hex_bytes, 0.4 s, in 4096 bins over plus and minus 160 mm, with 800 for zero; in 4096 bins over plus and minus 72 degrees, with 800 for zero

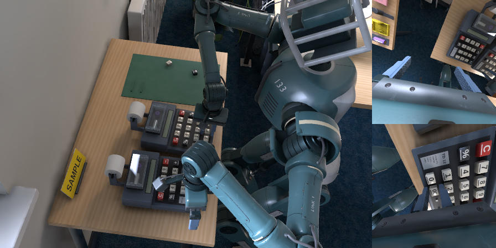R 153 1127 839, 0 100 0, -99 0 17, 26. L 76 896 442, 0 100 0, -4 0 100, 110. Base. Camera 1963, 5 79 61, 100 -7 0

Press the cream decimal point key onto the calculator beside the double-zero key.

7F180777E800800800B3B800800800800800800000800800800
